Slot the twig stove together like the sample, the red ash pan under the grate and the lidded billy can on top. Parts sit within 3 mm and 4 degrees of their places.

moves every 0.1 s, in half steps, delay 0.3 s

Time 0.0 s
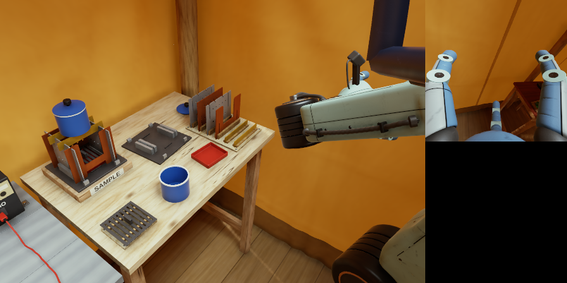C538 R591580390586507550548516414142t500418647i571541647m429541647e579533296

hold
B500499500
B502497500
B504493500
B505489500
B506486500
B508482500
B510479500
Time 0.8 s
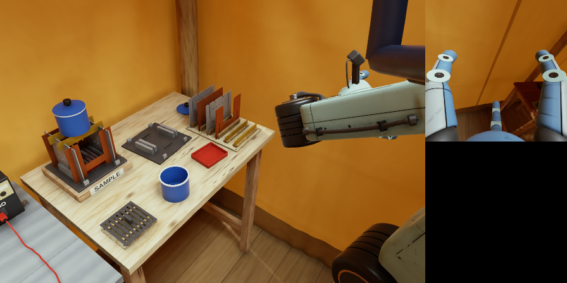C538 R590580391586507550548516414142t500418647i571541647m429541647e579533297

B511476501
B512474501
B513472500
B514470500
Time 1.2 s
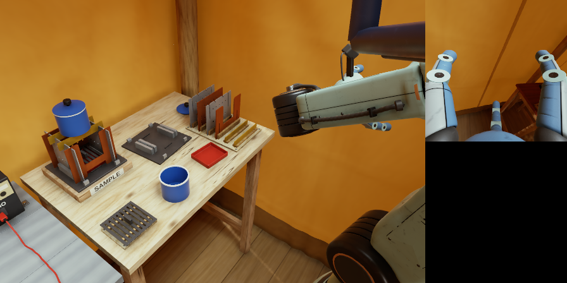C538 R590580401586507550548516414142t500418647i571541647m429541647e579533309

B515467500
B516465500
B517464500
B518463501
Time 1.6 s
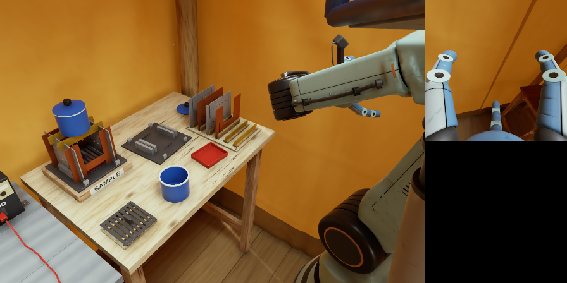C538 R590580415586507550548516414142t500418647i571541647m429541647e579533323

B518462501
B517462500
B517462500
B518462501
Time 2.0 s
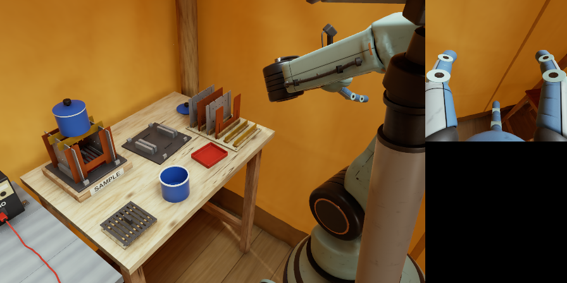C538 R590580431586507550549516414142t500418647i571541647m429541647e579533337

B518463501
B517464500
B516465500
B515466500
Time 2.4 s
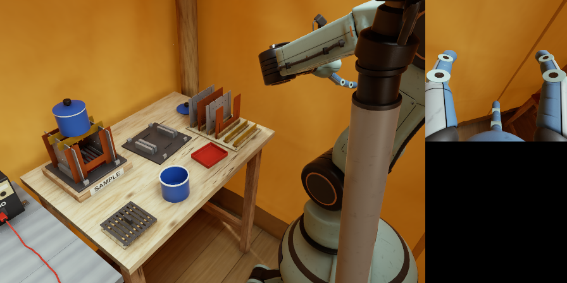C538 R589580452586507550549516414142t500418647i571541647m429541647e579533360

B515468500
B514471501
B513472501
B512475500
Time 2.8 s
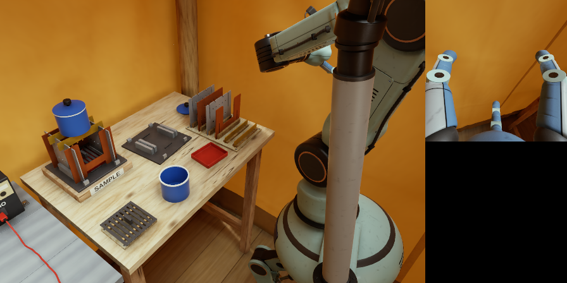C538 R589580467586507550549516414142t500418647i571541647m429541647e578533373

B510478500
B509481500
B507484500
B506487500
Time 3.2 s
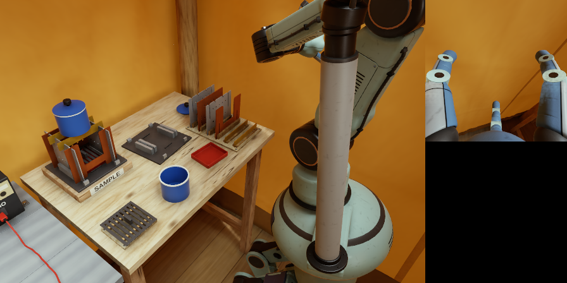C538 R589580481586507550549516414142t500418647i571541647m429541647e578533387

B505490500
B503494500
hold
hold
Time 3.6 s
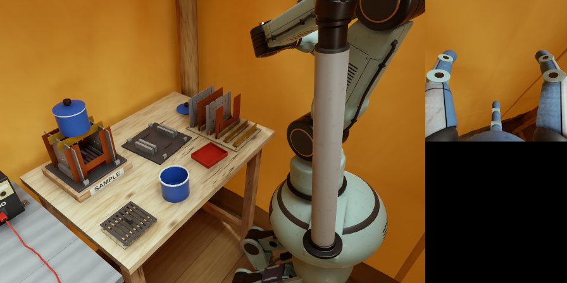C538 R589580490586507550549516414142t500418647i571541647m429541647e578533396

R472520493500502504500t500504500i496498500m504498500
R443540491500506511500t500512500i490494500m510494500
R433554493501512521500t500511500i490494500m510494500
R437560491502518529500t500509499i491495499m509495499
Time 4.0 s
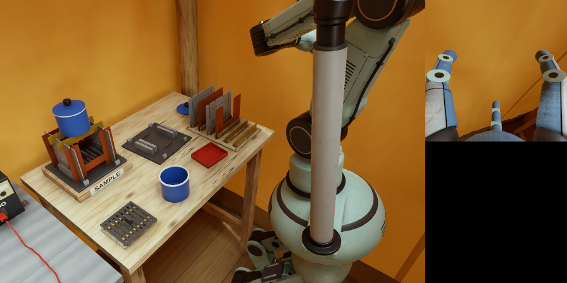C538 R588581490586508550548516414142t500418647i571541647m429541647e578532399

R443558489501520532500t500506500i491495500m509495500
R448556492500520534500t500505500i490495500m510495500
R450554493500518534500t500506500i490494500m510494500
R450552493502518533500t500507500i490494500m510494500
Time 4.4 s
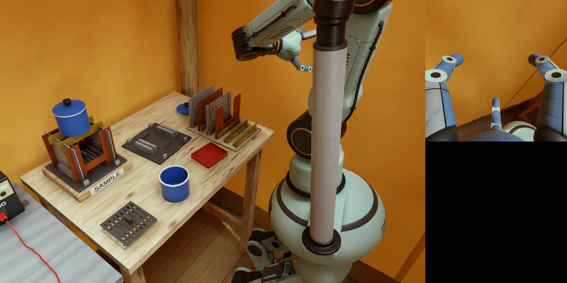C538 R575591488588519543539523411121t500431647i559534647m441534647e572530411

R450554493503520535500t500508500i490494500m510494500
R451554495503520535500t500508500i490494500m510494500
R453554494500518534500t500508500i490494500m510494500
R452554492500518534500t500509500i490494500m510494500
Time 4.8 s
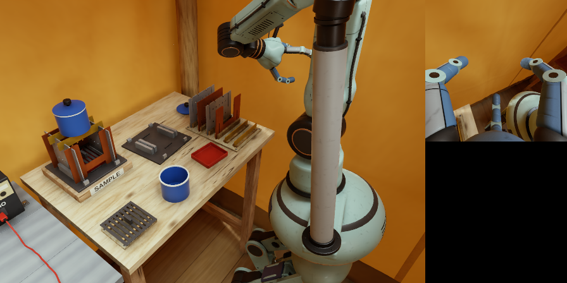C538 R564604486586541531519531407097t500439647i547527647m453527647e565530419

R454552491502518533500t500509500i489494500m511494500
R455554493502518533500t500511500i489494500m511494500
R455556493503518535500t500512500i489494500m511494500
R455554493503518535500t500512500i489494500m511494500
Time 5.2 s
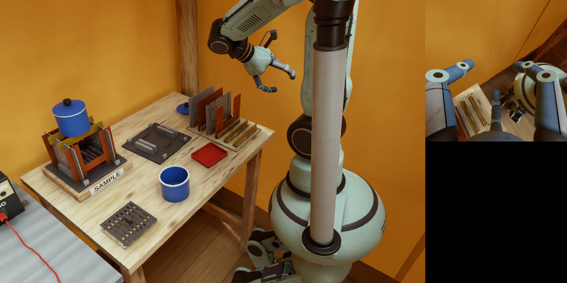C538 R553617484576562519497533406072t500449647i535520647m465520647e559530423

R454554491500518534500t500513500i490494500m510494500
R452554492500518534500t500513500i495497500m505497500
R455554493502520533500t500513500i496498500m504498500
R454554491503520535500t500503499i494496498m506496498
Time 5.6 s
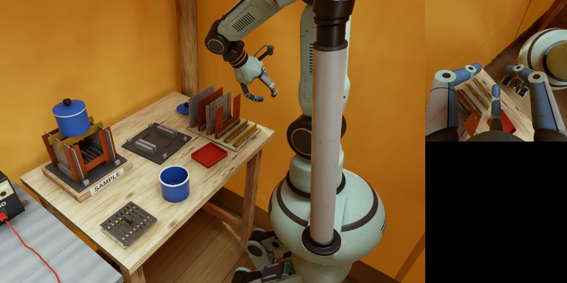C538 R542629481561579510475531408042t500464647i522513647m478513647e556530425

R456554491503518535500t500509495i485491492m515491492
R454556491503518535500t500504499i497498498m503498498
R455554493502518533500t500509498i494497497m506497497
R454556491502518533500t500511496i491495494m509495494
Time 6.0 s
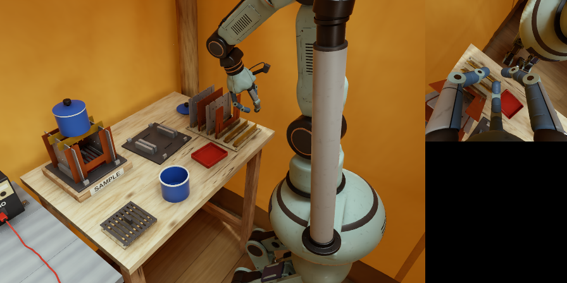C538 R531642479540592503455523414022t500478647i515509647m485509647e554531428

R449564489501516532500t500498502i507504503m493504503
R443568489500516530500
R447560490499510522500
R458548490500504513500
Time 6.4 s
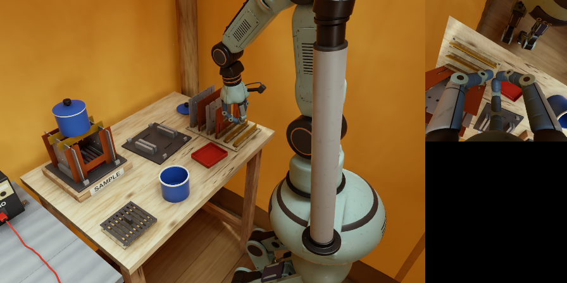C538 R519657477513599501437509423000t500489642i506503642m494503642e550532432

R476526494i502501501
hold
R500500500
hold
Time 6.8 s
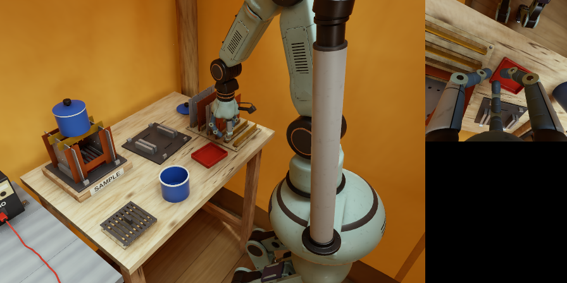C538 R509668475501600500432501427018t500482646i515508646m485508646e544534438

hold
hold
R489528504
R477556507498500501500
R481558505
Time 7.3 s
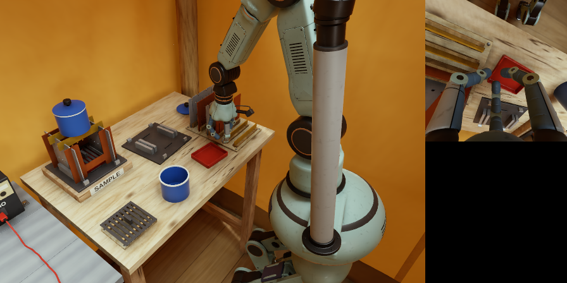C538 R508669475500600500432500427019t500482647i515509646m485509646e543535438

R494544502
R500524500
R500508500
hold
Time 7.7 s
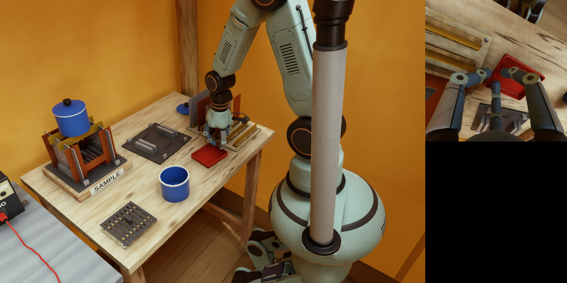C538 R504678476500600499432499427020t500482647i516509646m485509646e535539445

hold
Rt500505500i496498500m503498500
hold
Rt500505500i496498500m504498500
Rt500505500i496498500m504498500
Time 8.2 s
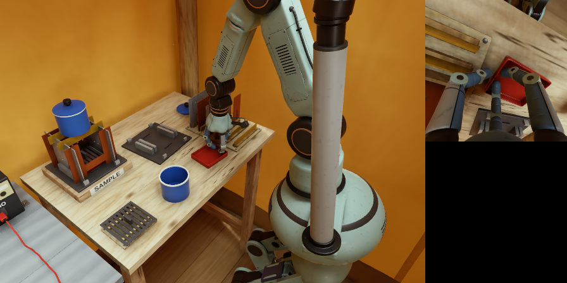C538 R504681476500600499432499427020t500482647i516509646m485509646e533541448

Rt500505500i496498500
Rt500503500i495497500m504498500
Rt500499500i500499500m504498500
Rm504497500
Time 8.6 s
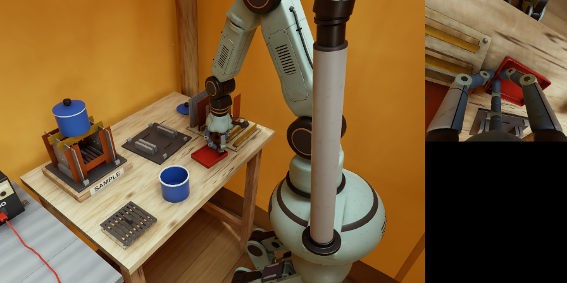C538 R505681476500600499432499427009t500488647i511507647m489506646e533541448

Rm505497499
Rt500503499i498498499m501499499
Rt500514493i485491491m512492491
Rt500523486i473485480m523485480
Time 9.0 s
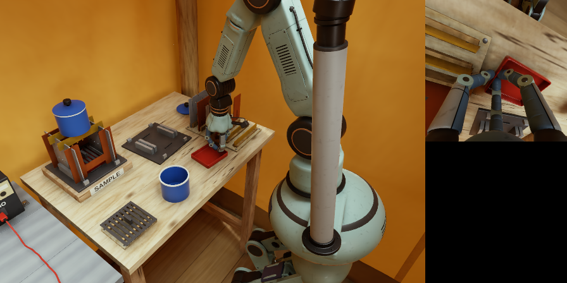C538 R504681476500600499432499427006t500488647i510506647m492505647e533541447

Rt500528480i469482471m530481471
Ri470482472
R500488500t500526482
R500466500
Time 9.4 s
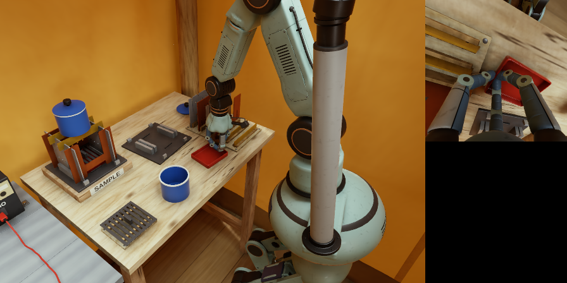C538 R505681476500600499432499427000t500491646i506504645m495504645e533541448

R490452502500506500500
R469452503500518500500
R457462505499526503500
R455476506499532503500
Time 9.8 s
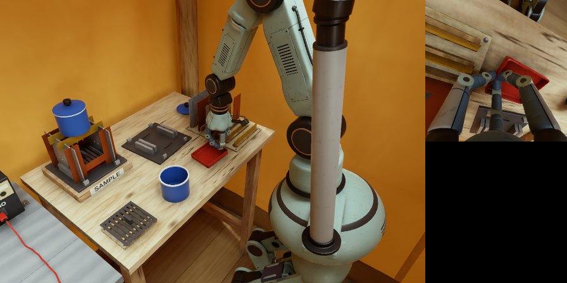C538 R504677476500600499431499428000t500491645i505504645m495504645e537538444

R461488504499534503500
R463492505499534503500
R463492505500536504500
R461492504500536504500
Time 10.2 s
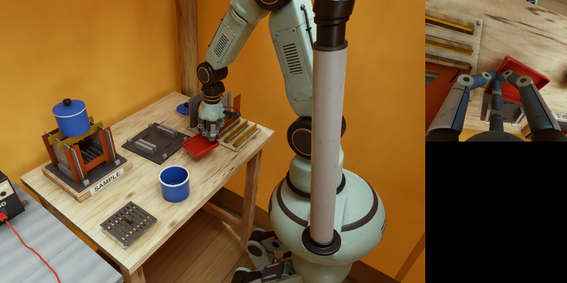C538 R496670476499600499419499441000t500491645i505504645m495504645e537538442

R461494504500536504500
R463494505500534504500
R463494505500534504500
R463496503499534503500
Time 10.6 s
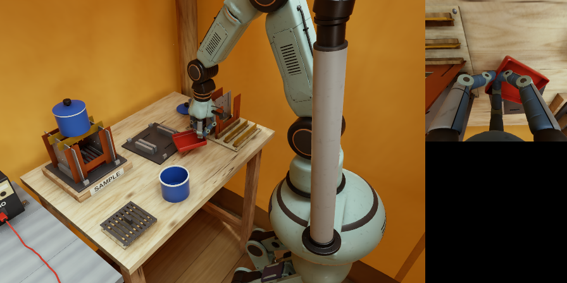C538 R488668477497600500406497465000t500491645i505504645m495504645e535539443

R463496503499534503500
R461496504500534504500
R462496506500536504500
R463498505500536504500
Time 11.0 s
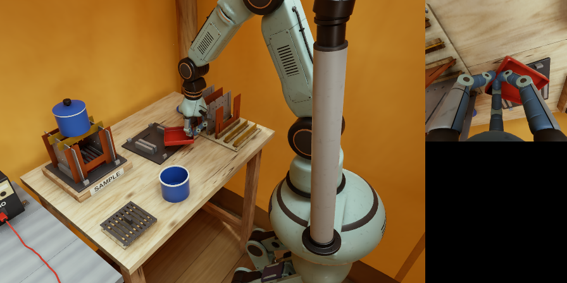C538 R480667478495600501401495491000t500491645i505504645m495504645e531540444

R461498504500536504500
R461500504500534504500
R463502503500534504500
R461502504500534504500
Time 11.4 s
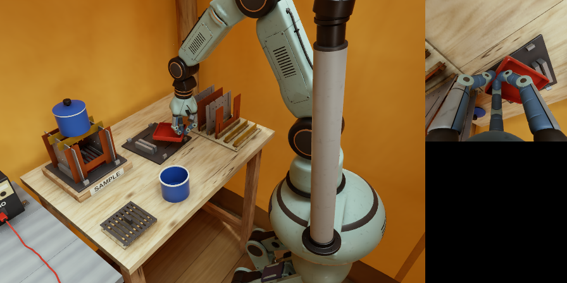C538 R471667479493600502402493518000t500491645i505504645m495504645e528542445

R459506505501530502500
R459514505501522502500
R471514502499512503500
R488506502
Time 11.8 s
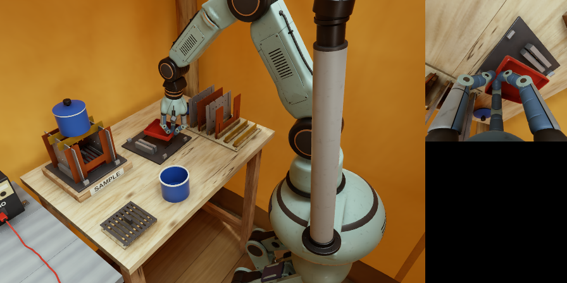C538 R462667480491600503410491543000t500491645i505504645m495504645e523545446

R498500501501502502500
hold
hold
R500510500502500499500
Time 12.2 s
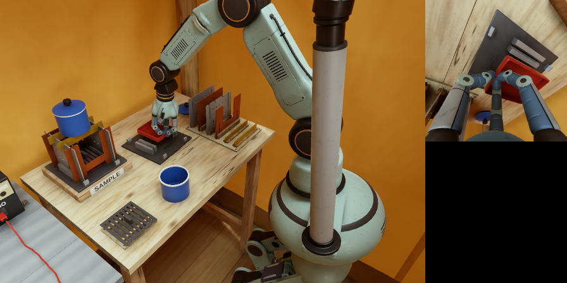C538 R456669480491600504416491553000t500491645i505504645m495504645e519548447

R502522499503500497500
R502524499
R500522500
R501520502
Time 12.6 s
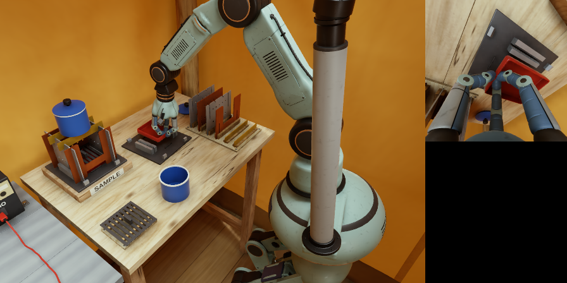C538 R456671480492600505416490553000t500491645i505504645m495504645e518549448

R500522500
R500524500
R500522500
R500512500
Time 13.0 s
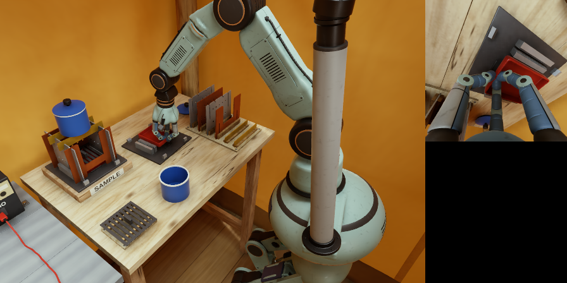C538 R456676480493600506416491553000t500491645i505504645m495504645e515552449

hold
hold
R500502500t500520488i477486481m523485481
Rt500507497i491495495m509495495
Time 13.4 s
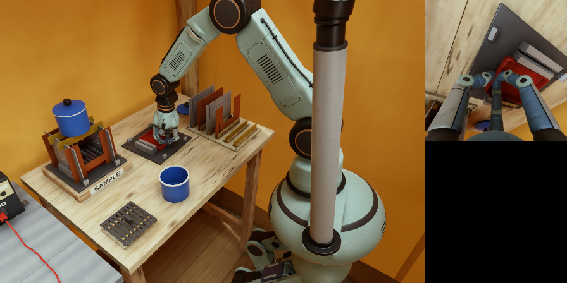C538 R456680480493600506416491553000t500491645i505504645m495504645e514553450

Rt500499500i501500500m499500500
Rt500497500i502501500m498501500
Rt500495500i504501499m496501499
Rt500492500i507502500m492503500
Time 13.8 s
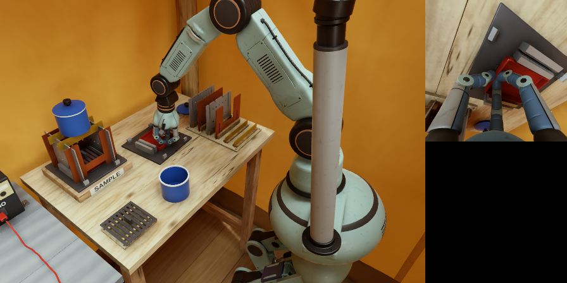C538 R456680480492600506416491553000t500491646i506505646m495505646e514553450

Rt500491501i507503501m491503501
Rt500496501i506503501m494502501
Ri505502502
Rt500501500i504502501
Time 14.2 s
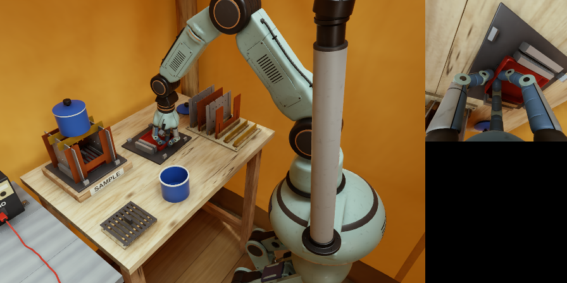C538 R456680480492600506416490553012t500484646i511507645m489507645e514553450

Rt500501500
Ri504501502
hold
R500496500
R499476498
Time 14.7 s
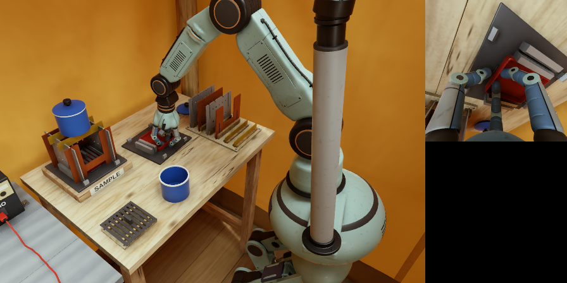C538 R456680480492600506416490553019t500482647i515509646m485509646e514553450

R500452494501502504500i501500500
R497440474500506513500i499500499
R494444451498512522500i498500499
R492460443495518526500
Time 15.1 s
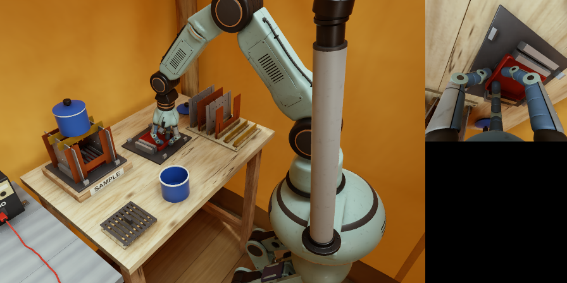C538 R456676480492599506416490553021t500482647i518509648m485509646e515552449

R492474445495522526500
R492484450492524524500
R493488447492524524500
R494492443492524524500
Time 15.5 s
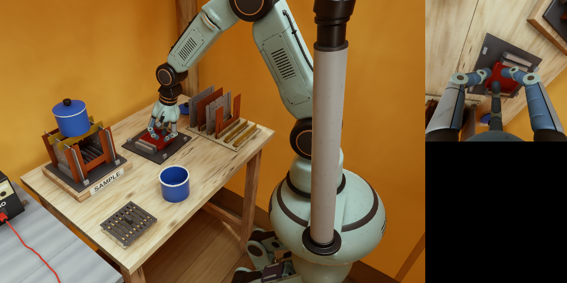C538 R455665469475597506427477564020t500482647i516510647m485509646e526542440

R493492441492526524500
R490494438493526522500
R487494432493524522500
R486496428493524522500
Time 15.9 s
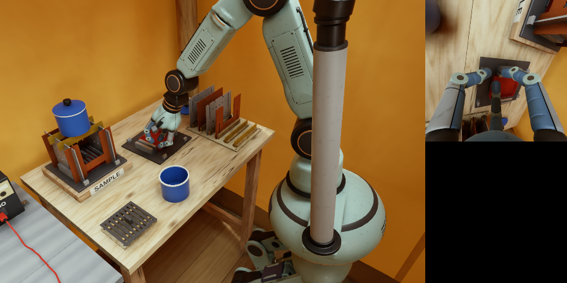C538 R453663458460592506443470577020t500482647i516510647m485509646e531539437

R489496430494524519500
R487498424496526518500
R486500418497526520500
R485504414499526520500
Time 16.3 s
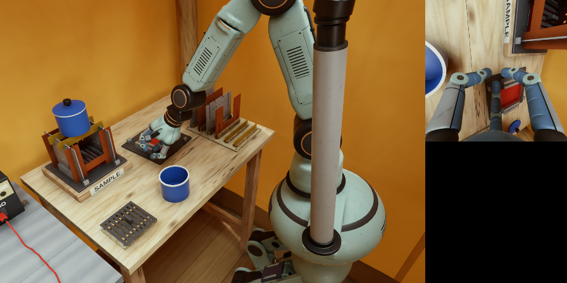C538 R450662441446584512467466588020t500482647i516510647m485509646e533537431

R484504412499526520500
R485508409501526521500
R484508412505526519500
R483510415507526519500
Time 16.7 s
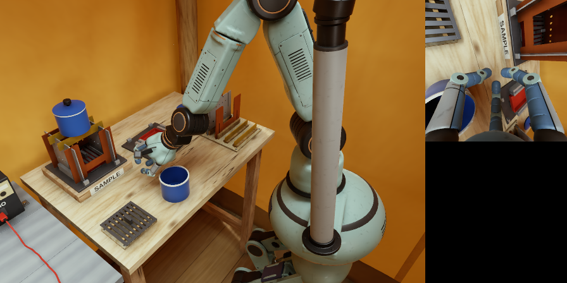C538 R447662423438575523492464593020t500482647i516510647m485509646e527539422

R485512420507526519500
R487516419506524517500
R487518419507520514500
R489520431506512511500
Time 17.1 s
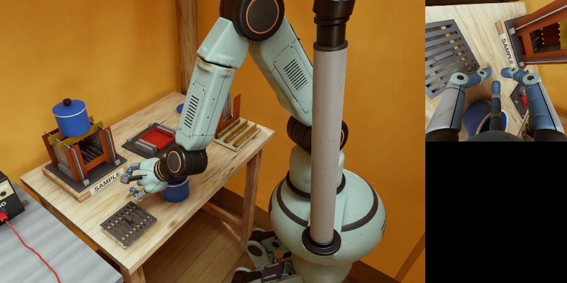C538 R444664406435566538513461591020t500482647i516510647m485509646e519545411

R492522450502504506500
R495514474
R497504493
hold
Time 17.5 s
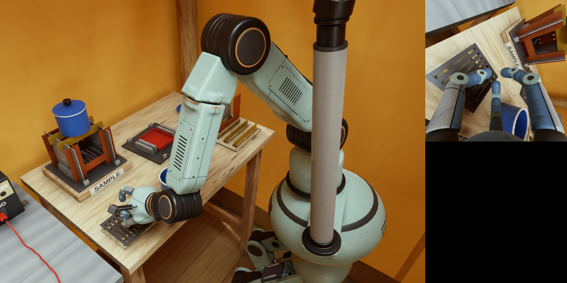C538 R442668389434558549529459587020t500482647i516510647m485509646e510556392

hold
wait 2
R499500503
hold
hold
